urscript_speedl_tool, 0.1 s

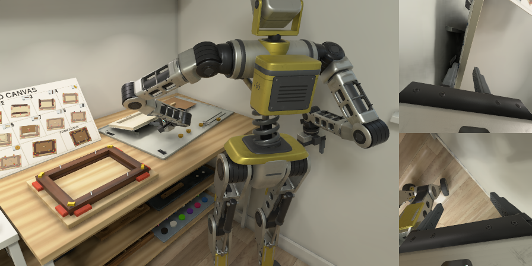R 533 652 1076, 20 98 3, 93 -20 32, 110. L -216 565 1222, -80 27 54, -22 -96 15, 36. Base. Camera 637, 2 46 89, 100 -4 0

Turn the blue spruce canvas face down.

speedl(in_tool([0.000, 0.000, 0.000, 0.00, 0.00, 0.00]), a=5) # right
rq_move(0) # right
speedl(in_tool([0.000, 0.000, 0.000, 0.00, 0.00, 0.00]), a=5) # left
rq_move(173) # left
set_base([0.000, 0.000, 0.00])
